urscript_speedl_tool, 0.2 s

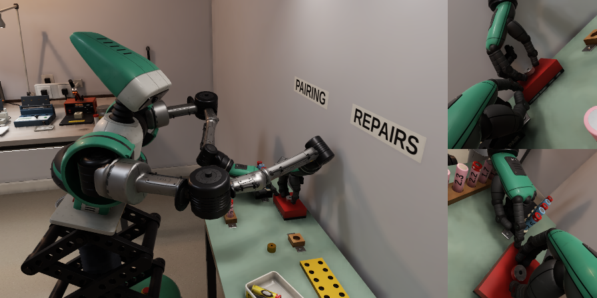R 199 551 919, 0 100 0, -37 0 93, 30, tips 15 25 124, 23 69 125, 6 70 126, -10 40 66, -21 39 59. L 109 586 977, 39 92 -6, -91 40 12, 0, tips 33 -78 94, 28 -110 121, 5 -40 65, -10 -38 58, -22 -37 54. Base. Camera 1402, 0 39 92, 100 1 0

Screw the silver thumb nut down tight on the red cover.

speedl(in_tool([0.000, 0.000, 0.000, 0.00, 0.00, 0.00]), a=5) # right
rq_move(182) # right
set_thumb([0.000, 0.013, 0.000]) # right
set_index([0.000, -0.010, 0.000]) # right
set_middle([0.000, -0.021, 0.000]) # right
set_ring([0.000, 0.000, 0.000]) # right
set_little([0.000, 0.000, 0.000]) # right
speedl(in_tool([0.000, 0.000, 0.000, 0.00, 0.00, 0.00]), a=5) # left
rq_move(255) # left
set_thumb([0.000, 0.000, 0.000]) # left
set_index([0.000, 0.000, 0.000]) # left
set_middle([0.000, 0.000, 0.000]) # left
set_ring([0.000, 0.000, 0.000]) # left
set_little([0.000, 0.000, 0.000]) # left
set_base([0.000, 0.000, 0.00])
